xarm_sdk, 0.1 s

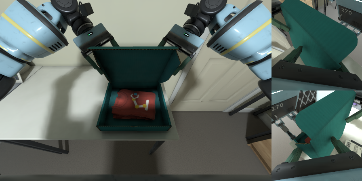R 531 -108 233, -42 61 -67, 65 72 25, 94. L 535 90 234, -42 -61 -68, -64 72 -25, 95. Base. Head 0 49. Camera 231 0 423, 66 0 -75, 0 -100 0
right.set_servo_cartesian([530.7, -107.6, 233.0, 159.7, -44.4, 152.6])
right.set_gripper_position(723)
left.set_servo_cartesian([534.5, 90.4, 234.2, -159.4, -43.7, -152.8])
left.set_gripper_position(730)
base.move(0.0, 0.0, 0.0)
head.move(0.0, 48.7)

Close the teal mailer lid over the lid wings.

right.set_servo_cartesian([529.7, -103.5, 233.1, 160.3, -44.2, 152.6])
right.set_gripper_position(646)
left.set_servo_cartesian([534.5, 87.4, 234.2, -159.3, -43.7, -152.9])
left.set_gripper_position(727)
